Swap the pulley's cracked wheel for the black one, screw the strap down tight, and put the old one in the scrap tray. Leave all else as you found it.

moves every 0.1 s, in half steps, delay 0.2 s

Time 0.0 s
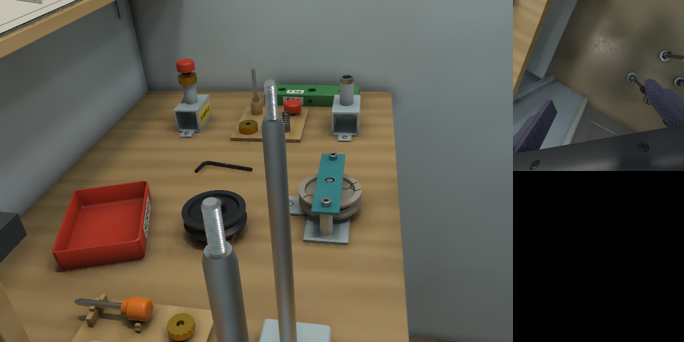C532 R580545303488598513586504550110e589501385

hold
R492502510501496503500
R482506525505490508500
R467514548507486511500e539498538
R455520571508486512500e560498556
R445522584508486512500e566516565
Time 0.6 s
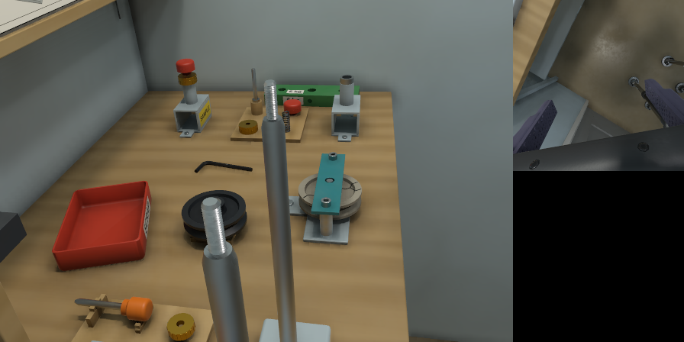C532 R577545307484598514584506554110e590502387

R441524589508484512500e573514561
R440526593510484514500e579510557
R440524593510486514500e573516551
R441524591510486512500e561532544
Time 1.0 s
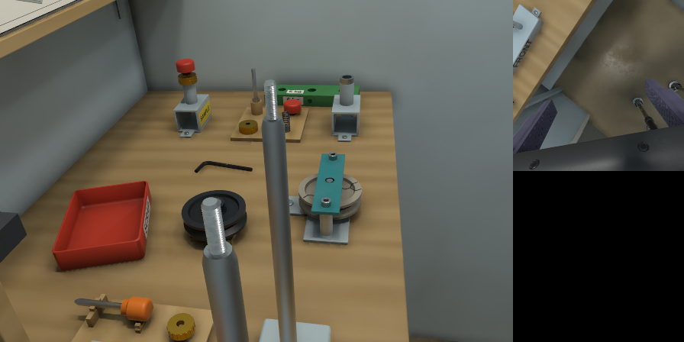C532 R566550324475595518577509563110e603504399

R438528592510486512500e558538539
R438530592510484512500e559540537
R441530591512486513500e553536530
R441532591512486513500e549536524
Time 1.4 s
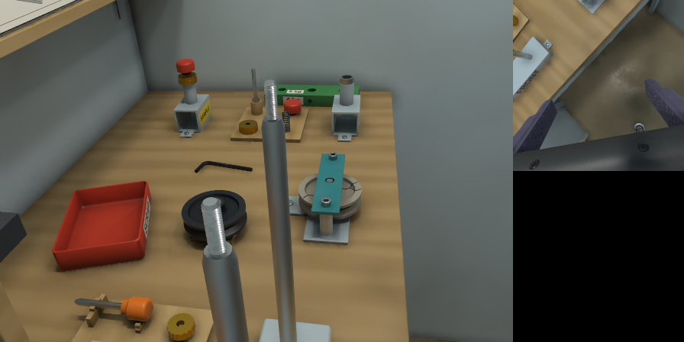C532 R554556343465591521569510571110e617509408

R439536588512486513500e545544523
R441538589512486513500e541556522
R442540587513486511500e534552517
R442544587513488511500e530538511
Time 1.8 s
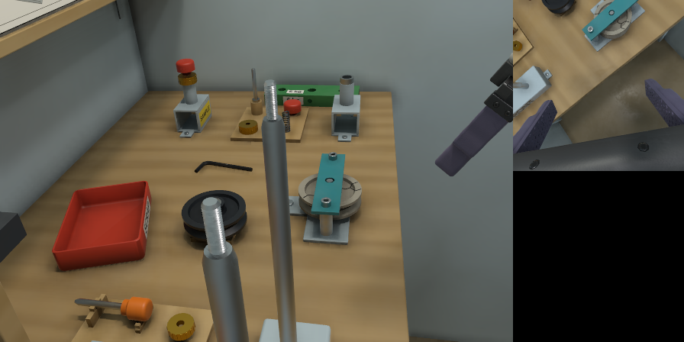C532 R542563362456586525561509579110e627517414

R443546585513488511500
R447548581513488511500
R449546573513488511500
R459542559513488511500
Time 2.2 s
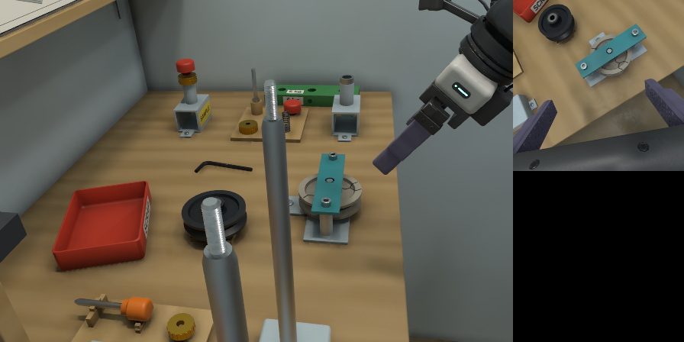C532 R530572380447580528553505585110e633526417

R470532542515488512500
R481518523511490510500
R490506509
hold
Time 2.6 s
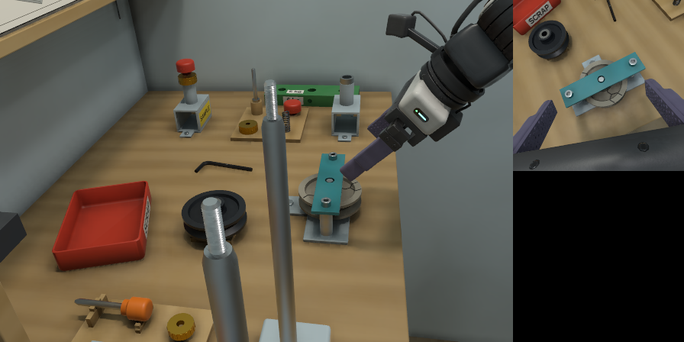C532 R523580391439573530545500589110e637532418

R500500500
hold
R500492500
R500482500
R492482499490498498500
R479496499475494497500
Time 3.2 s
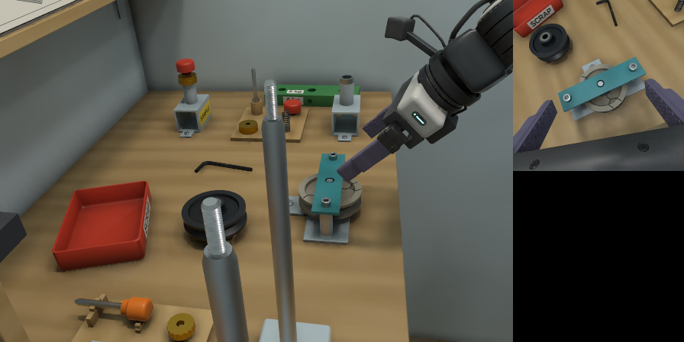C532 R522579392438572530544500590110e638533418

R475506497463494495500
R482508496460494494460
R489506494460492494460
R492506493460492492460
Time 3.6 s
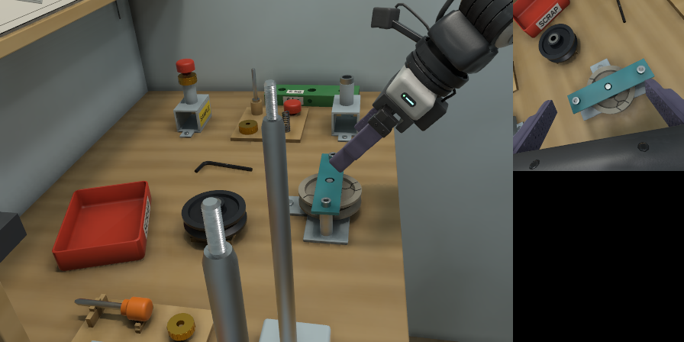C532 R519578391439577518542512590110e638534418

R492506493459494489460
R492506493460494487460
R492506493462494488460
R494506493462494488460
